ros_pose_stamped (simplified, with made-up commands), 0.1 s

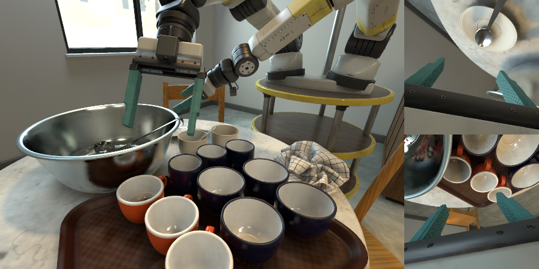R 932 -31 199, 49 26 -83, -60 79 -11, 95. L 626 -300 135, 29 -78 -56, 83 50 -26, 104. Camera 1130 233 324, -69 -60 -40, -65 76 1
right_pose: {position: {x: 0.9322, y: -0.0307, z: 0.1995}, orientation: {x: -0.320, y: 0.902, z: 0.042, w: 0.286}}
right_gripper: {position: 0.0952}
left_pose: {position: {x: 0.6260, y: -0.3000, z: 0.1347}, orientation: {x: 0.382, y: 0.795, z: -0.326, w: 0.339}}
left_gripper: {position: 0.1036}

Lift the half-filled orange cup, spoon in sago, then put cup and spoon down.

right_pose: {position: {x: 0.9322, y: -0.0306, z: 0.1999}, orientation: {x: -0.320, y: 0.902, z: 0.042, w: 0.287}}
right_gripper: {position: 0.1100}
left_pose: {position: {x: 0.6262, y: -0.3000, z: 0.1345}, orientation: {x: 0.382, y: 0.795, z: -0.326, w: 0.340}}
left_gripper: {position: 0.1097}
